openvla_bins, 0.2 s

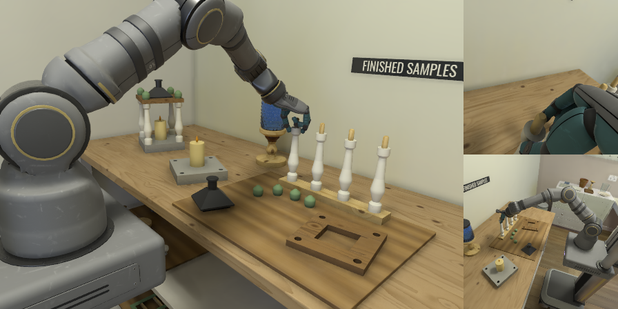R 171 -67 909, 12 74 66, 95 11 -30, 12, tips 13 22 104, 13 56 105, 5 37 61. Base. Camera 1199, 2 -95 -30

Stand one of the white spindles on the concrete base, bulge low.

128 125 128 128 128 128 0 128 129 128 128 127 128 128 128 127 128 128 128
